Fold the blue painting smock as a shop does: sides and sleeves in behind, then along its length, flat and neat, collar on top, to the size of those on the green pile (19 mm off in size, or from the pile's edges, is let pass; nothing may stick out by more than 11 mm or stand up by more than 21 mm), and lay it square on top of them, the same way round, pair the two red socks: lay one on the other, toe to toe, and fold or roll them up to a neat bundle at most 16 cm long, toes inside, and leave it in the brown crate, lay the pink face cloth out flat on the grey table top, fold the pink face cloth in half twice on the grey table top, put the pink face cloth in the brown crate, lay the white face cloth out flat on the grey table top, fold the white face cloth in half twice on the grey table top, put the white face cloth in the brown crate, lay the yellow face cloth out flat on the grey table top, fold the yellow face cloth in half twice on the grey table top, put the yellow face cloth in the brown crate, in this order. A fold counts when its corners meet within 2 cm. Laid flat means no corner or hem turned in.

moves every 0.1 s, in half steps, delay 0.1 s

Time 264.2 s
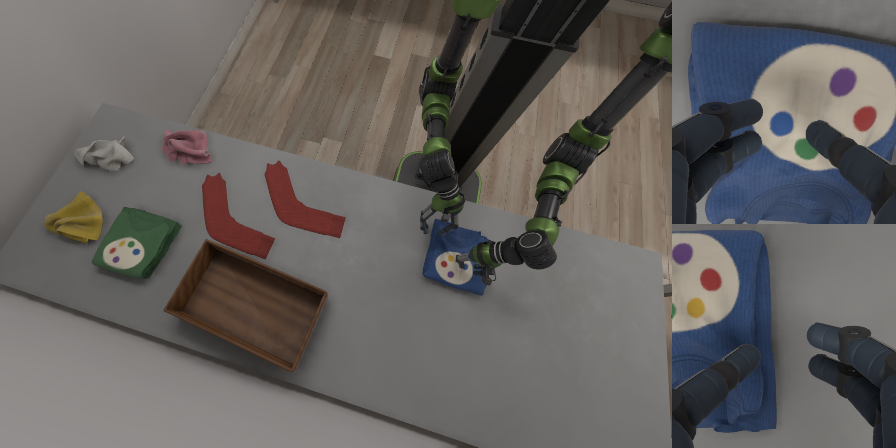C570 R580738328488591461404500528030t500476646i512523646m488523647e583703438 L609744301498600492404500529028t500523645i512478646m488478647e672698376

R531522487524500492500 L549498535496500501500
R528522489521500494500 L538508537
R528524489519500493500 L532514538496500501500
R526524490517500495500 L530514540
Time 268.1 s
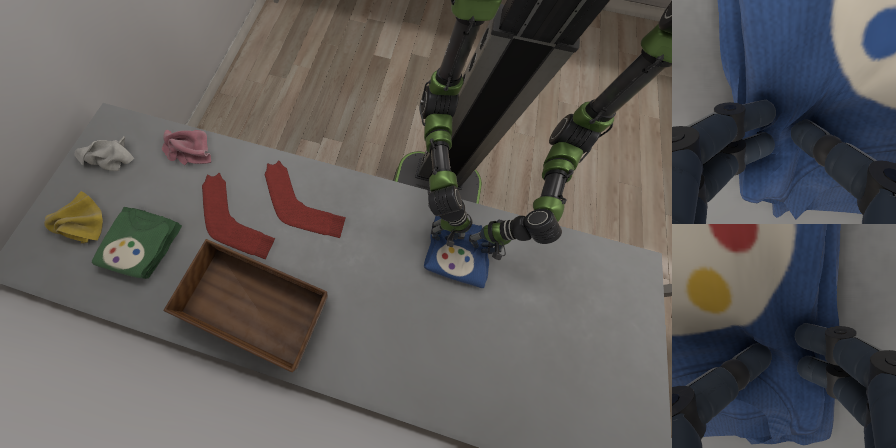C570 R594758331499600494404501528016t500483645i512516647m488516646e582703427 L624758323499600494404500529010t500513645i512486646m488487646e685703397

R512504537 L510502536
R512504539t500498501 L510502536
R512504539i500501500m500502500 L512502537
R510504536 L512502535
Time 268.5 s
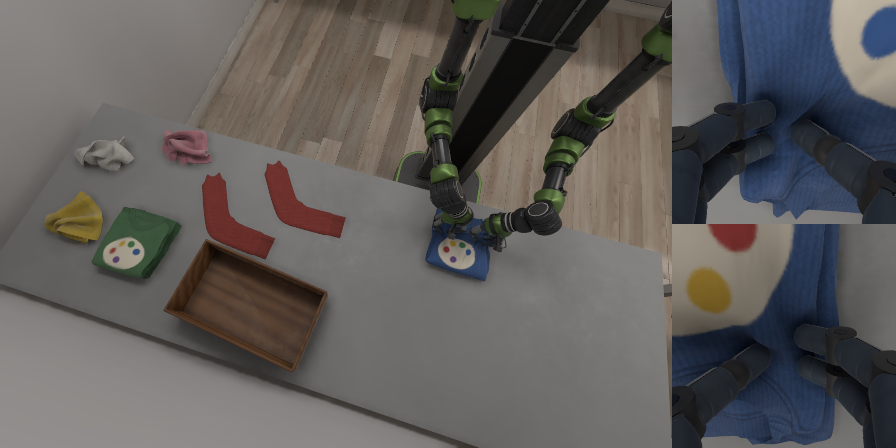C570 R595758337499600494404500529015t500483645i512515646m488516647e583703431 L626758328499600494404500529010t500513645i512486646m488487646e687703400

R507504528 L508502526
Ri500501501
hold
Ri500501501
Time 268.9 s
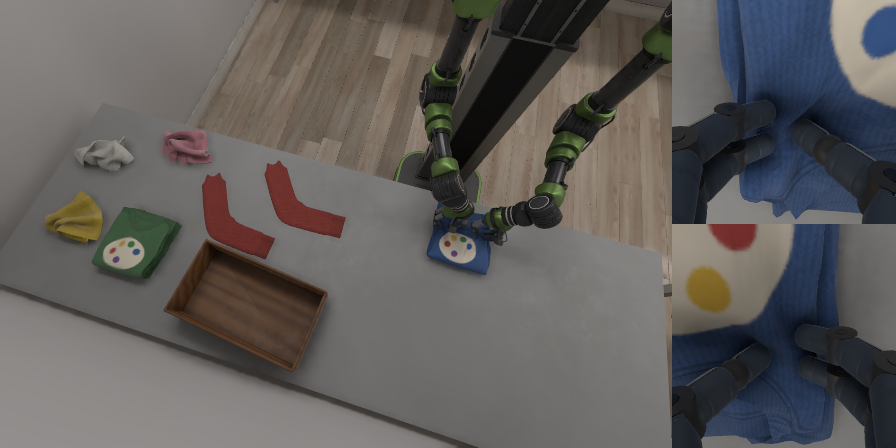C570 R597758341499600494404500528016t500483646i512516646m488516646e583703435 L627758332499600494404500529010t500513645i512486646m488487646e689703404

Rm500501501
L501502504
R504504515 L506502513
R506504525 L508502526
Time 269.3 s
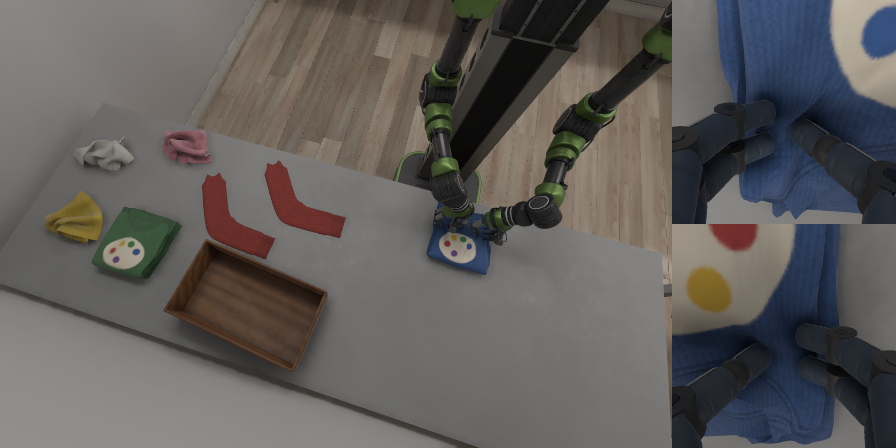C570 R597758341499600495404501528016t500483646i512516647m488516647e583703435 L627758332499600494404500529010t500513645i512486646m488487646e689703404

R510504536 L510502534
R512504539 L512502539
R511504541 L512502539
R512504539 L512504539
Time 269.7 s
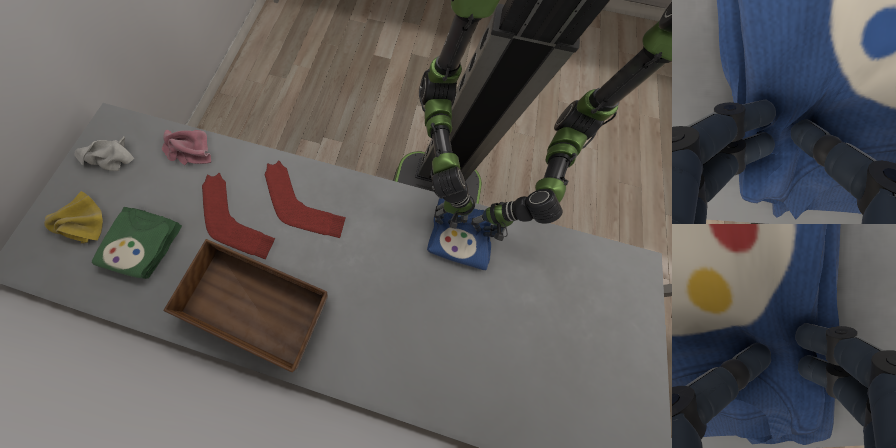C570 R598758346499600495404500528016t500483646i512516647m488516647e583703441 L629758338499600494404500529010t500513645i512486646m488487646e693703410

R510504538 L512502537
R510504538 L512502537
R511504541i500501500 L512502537
R511504541 L512504539
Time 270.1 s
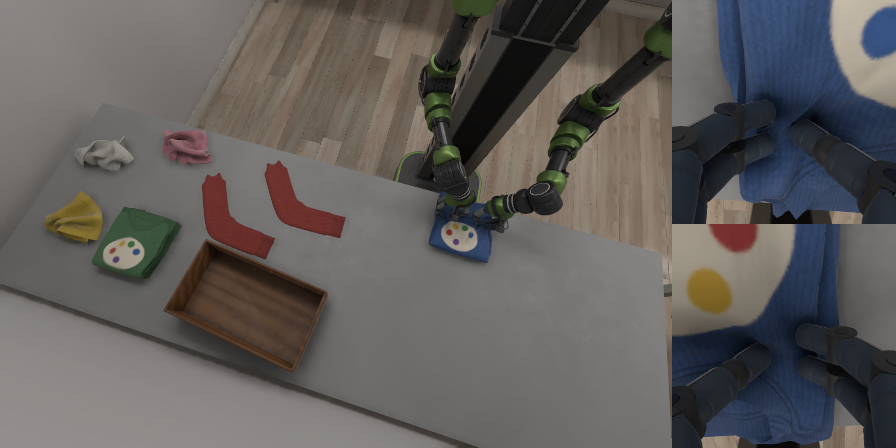C570 R600758352499600494404500528016t500483646i512516647m488516647e583703446 L630758343499600494404500529010t500513645i512486646m488487646e695703413

R512504539 L512502539
R512504539t500499500m500501500 L514502539
R512504539 L512502537
R510504538 L512504537
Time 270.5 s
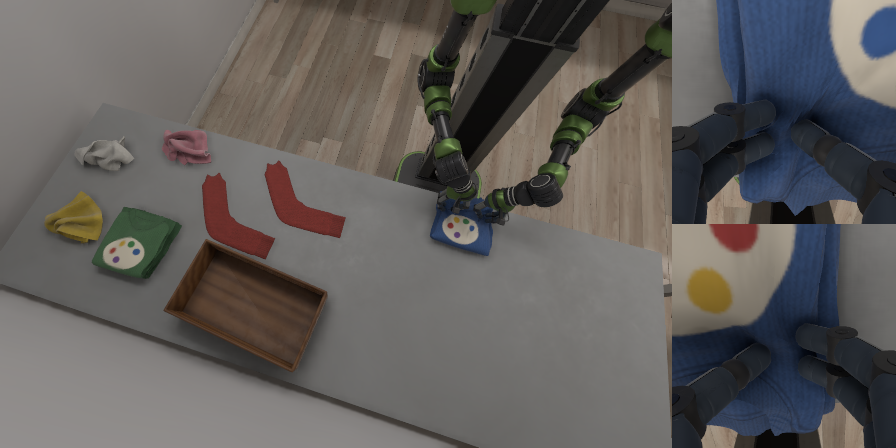C570 R602758358499600495404500528016t500483646i512516647m488516647e582702452 L632758349499600494404500529010t500513645i512486646m488487646e699702418

R508504534 L511502532
R507504528 L509502528
R506504523 L508502524
R506504521t500498501 L507502519
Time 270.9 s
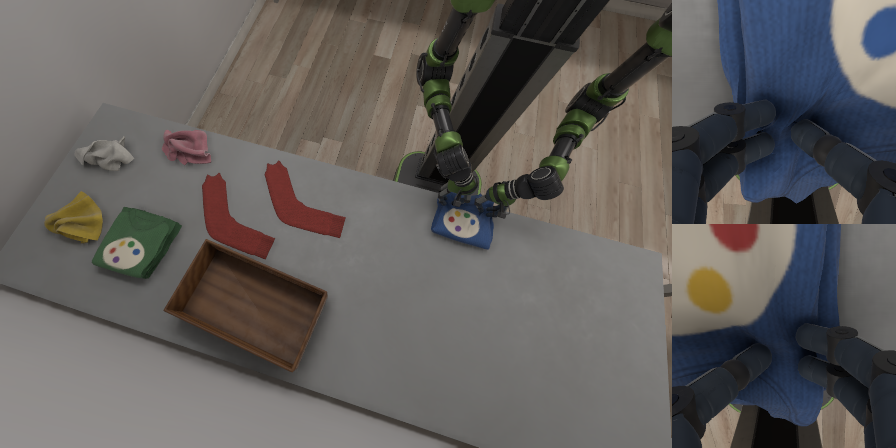C570 R603758363499600495404500528016t500483645i512516647m488516647e582701457 L634758355499600494404500529010t500513645i512486646m488487646e702701422

R503504517 L506502513
hold
hold
hold
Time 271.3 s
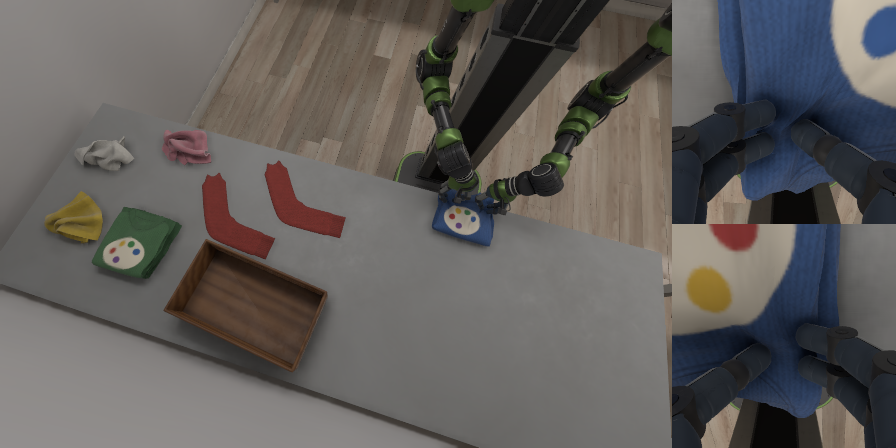C570 R604758366499600495404500528016t500483645i512516647m488516647e581700460 L634758357499600494404500529010t500513645i512486646m488487646e704700424

R501494504 L501494504
R501484504 L501484504
R501478504i500500501 L502476502
R500474502i500499500 L500474502
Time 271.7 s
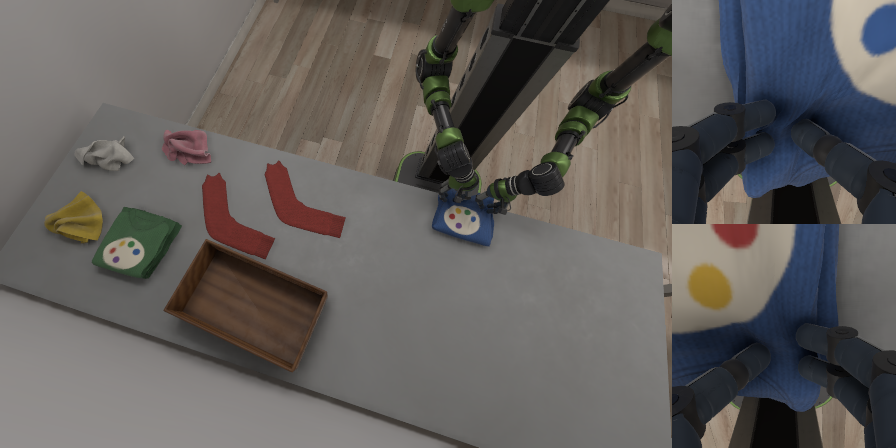C570 R604757366499600495404500528017t500482646i512516647m488516647e581700460 L635756357499600495404500529010t500514645i512486646m488487646e704700424

R500472502t500501500i500499500m500499500 L500472500
R500472502500500502500 L502472502t500503500i500498500m500497501
R497466506495500503500 L506466503496500501500
R496460510491500503500 L509462506491500503500
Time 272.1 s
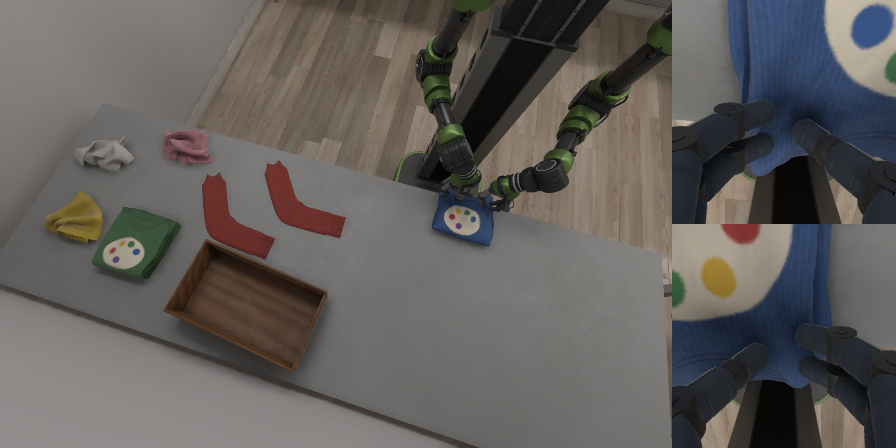C570 R604752366498600495404500528017t500482646i512516647m488516647e581700460 L635752357499600494404500529011t500515645i512486646m488486646e704700424

R494456513487500504500 L513456506489500504500m500499500
R494458513487500504500 L513458506487500504500
R494472509 L509470506
R497486504496500501500
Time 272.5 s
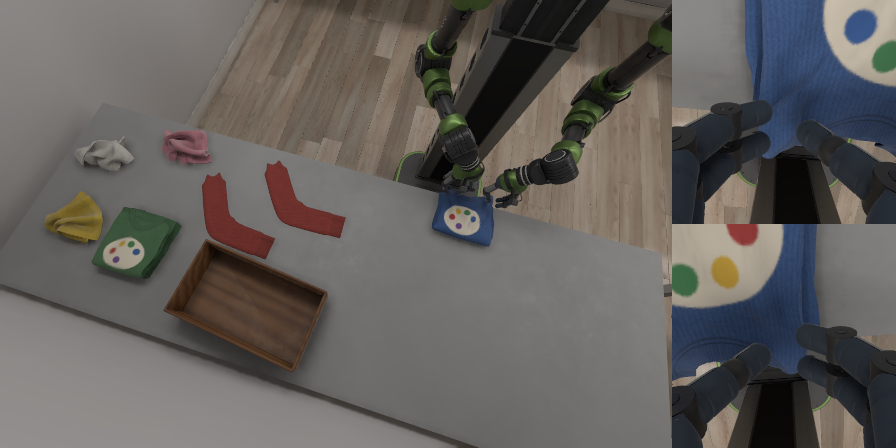C570 R603745368496599488404500528016t500483646i512516647m488516647e580699465 L636745358497599489404500529016t500517645i512484647m488484647e707698428

hold
L500500500
hold
B499500500
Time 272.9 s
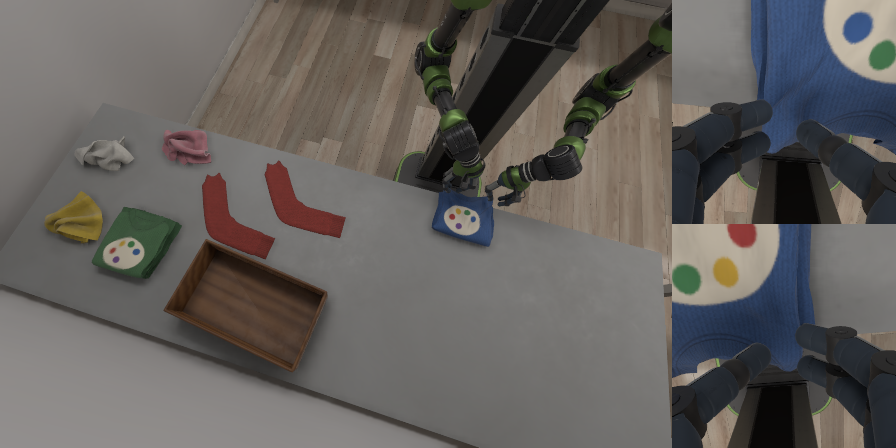C570 R602743368496599487404500528016t500483646i512516647m488516647e580698466 L637743358496599487404500529016t500517645i512484647m488484647e708698428

B493500500
B482500500
B470500499
L502496511498500502500 B458500499
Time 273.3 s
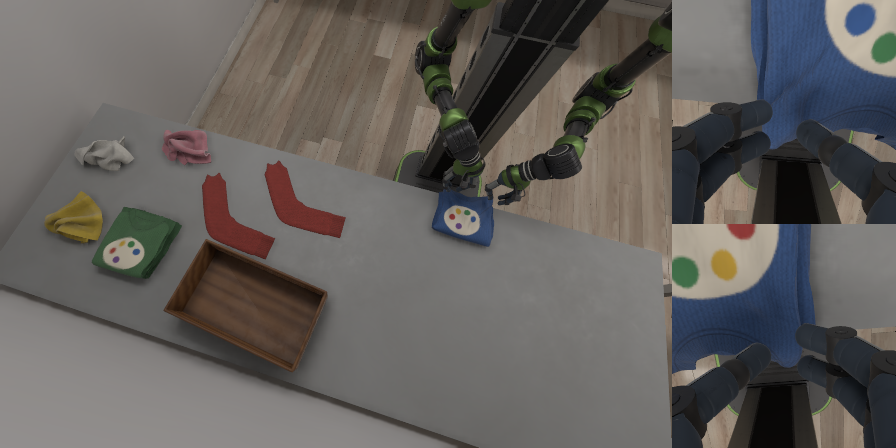C570 R603744371496599487404500528016t500483646i512516647m488516647e581698469 L638744361497599487404500529016t500517645i512484647m488484647e709698432

L503496509 B449500499
B442500499
B438500499
B437500499
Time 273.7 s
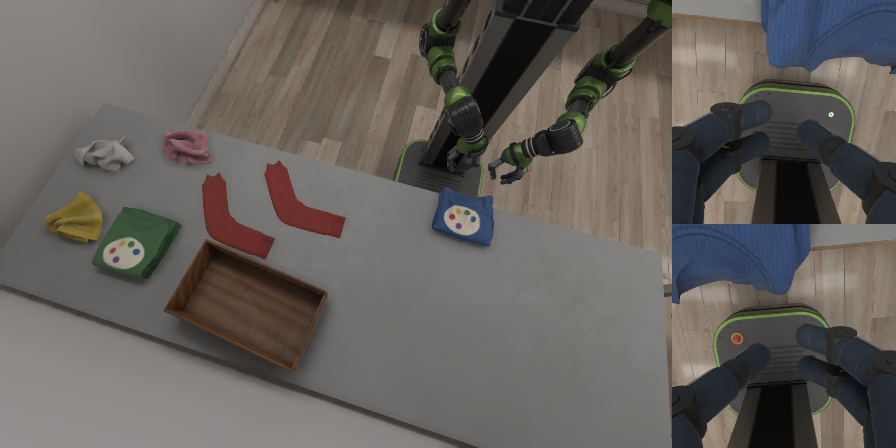C570 R609743393496599487404500529016t500483646i512516647m488516647e587698490 L644743382496599486404500529016t500517645i512484647m488484647e715698453

B439500499
B442500499
R500500500 B449500500
B458500500
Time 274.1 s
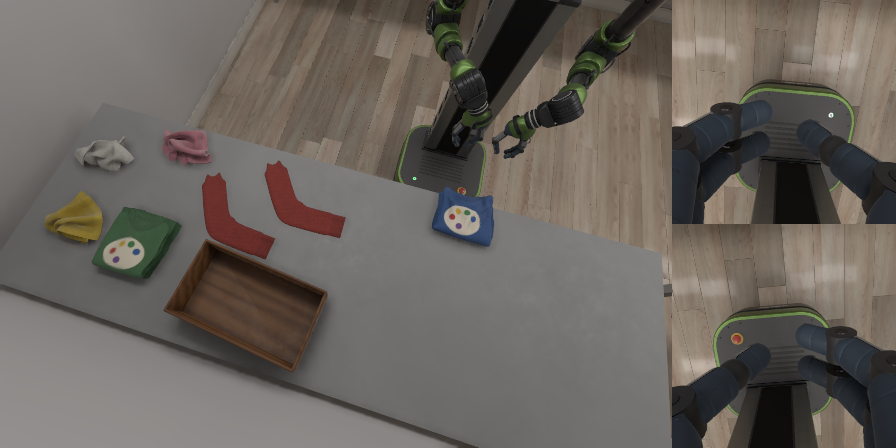C570 R618743421496599486404500529016t500483646i512516647m488516647e597698521 L652743411496599486404500529016t500517645i512484647m488484647e724698483

B468500499
B480500499
hold
hold
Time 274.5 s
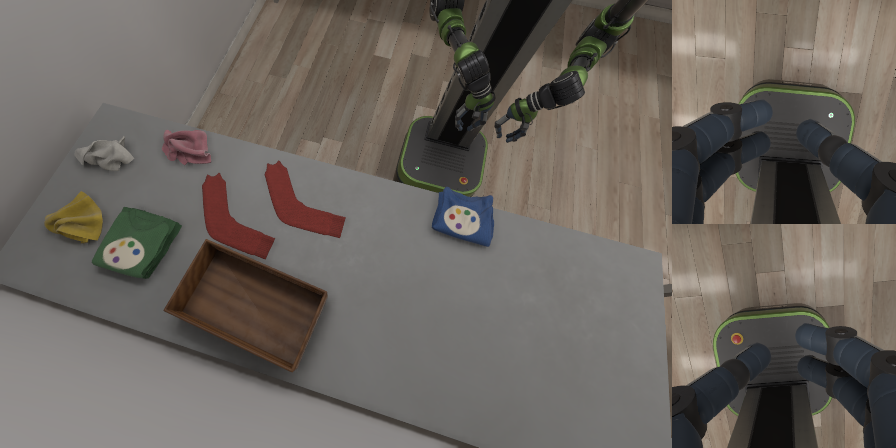C570 R621743433496599486404500529016t500483646i512516647m488516647e600698530 L656743423496599486404500529016t500517645i512484647m488484647e727698492

hold
hold
hold
hold
